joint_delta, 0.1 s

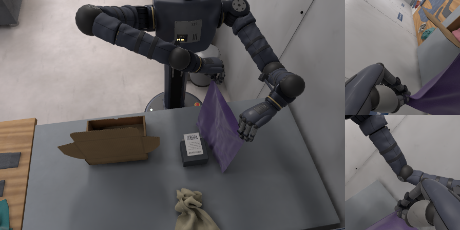R joints 132 29 -118 109 -11 36 111, 404 56 419, 7 30 -95, -26 93 28, 0, tips 13 45 124, 22 50 126, 1 51 126, -13 47 122, -27 49 110. L joints 71 22 -28 78 76 -84 -43, 656 102 415, 36 -19 -91, -20 94 -28, 0, tips 14 -42 124, 22 -49 125, 4 -50 126, -13 -47 122, -27 -49 109. Torso joints 797. Base. Camera 986 -212 1196, -49 9 -87, 14 99 3

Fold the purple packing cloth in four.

R501500500500500500500500t506531483i497480490m504489494l500500500 L500500500500500500500500t506466482i497520490m501511494r500500500l500500500 B500500500
